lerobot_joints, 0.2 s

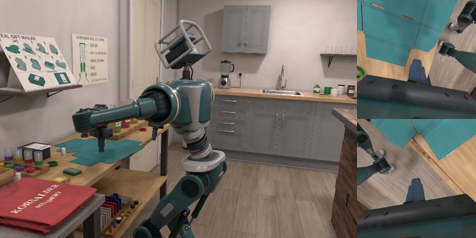R joints 40 71 -55 110 80 -75 -34, 394 -320 34, 3 19 -98, 93 -37 -4, 0. L joints 73 41 -83 107 77 -89 -17, 428 153 77, 0 0 -100, -99 -13 0, 0. Torso joints 348. Base. Camera -606 1353 574, 43 -88 -20, -89 -45 4
{"right_j1.pos": 40.1, "right_j2.pos": 70.8, "right_j3.pos": -54.8, "right_j4.pos": 110.1, "right_j5.pos": 79.7, "right_j6.pos": -75.3, "right_j7.pos": -34.3, "right_grip.pos": 0, "left_j1.pos": 73.2, "left_j2.pos": 41.3, "left_j3.pos": -83.5, "left_j4.pos": 107.5, "left_j5.pos": 76.8, "left_j6.pos": -89.2, "left_j7.pos": -17.3, "left_grip.pos": 0, "t1.pos": 347.5, "forward.pos": 0.0, "left.pos": 0.0, "turn_left.pos": 0.0}

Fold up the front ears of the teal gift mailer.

{"right_j1.pos": 48.5, "right_j2.pos": 65.7, "right_j3.pos": -61.4, "right_j4.pos": 108.7, "right_j5.pos": 79.4, "right_j6.pos": -79.1, "right_j7.pos": -34.8, "right_grip.pos": 0, "left_j1.pos": 73.2, "left_j2.pos": 41.3, "left_j3.pos": -83.4, "left_j4.pos": 107.5, "left_j5.pos": 76.8, "left_j6.pos": -89.2, "left_j7.pos": -17.2, "left_grip.pos": 0, "t1.pos": 347.0, "forward.pos": -0.1, "left.pos": 0.1, "turn_left.pos": 0.0}
